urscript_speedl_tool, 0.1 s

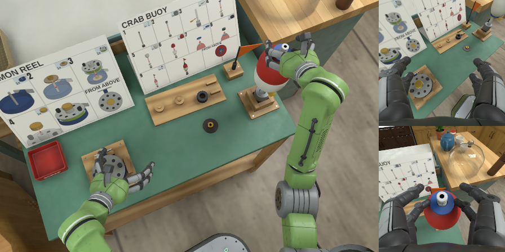R 260 790 500, -13 56 82, 99 0 16, 69, tips 18 -43 147, 18 43 146, -18 33 147, -18 -32 147. L -176 896 195, 22 64 74, 96 0 -28, 124, tips 19 70 147, 18 -70 146, -18 -70 147, -18 70 147. Camera 1157, 0 95 32, 100 0 0

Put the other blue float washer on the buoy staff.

speedl(in_tool([0.000, 0.000, 0.000, 0.00, 0.00, 0.00]), a=5) # right
rq_move(102) # right
set_thumb([0.000, -0.012, 0.000]) # right
set_index([0.000, 0.011, 0.000]) # right
set_middle([0.000, 0.012, 0.000]) # right
set_ring([0.000, -0.012, 0.000]) # right
speedl(in_tool([0.000, 0.000, 0.000, 0.00, 0.00, 0.00]), a=5) # left
rq_move(4) # left
set_thumb([0.000, 0.000, 0.000]) # left
set_index([0.000, 0.000, 0.000]) # left
set_middle([0.000, 0.000, 0.000]) # left
set_ring([0.000, 0.000, 0.000]) # left
